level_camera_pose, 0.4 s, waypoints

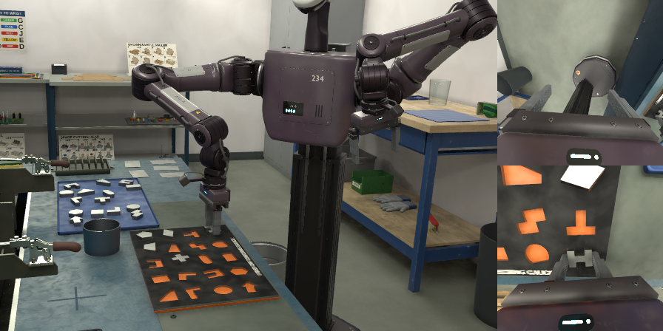R -76 595 1536, 0 100 0, -41 0 91, 46. L 349 341 1468, 17 96 21, -91 23 -34, 110. Base. Camera 621, 1 26 97, 100 -4 0
R481649634500600500459500591046 L587585617517596521409523466110 B500500500

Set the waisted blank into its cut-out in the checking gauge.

R481649634500600500459500591036
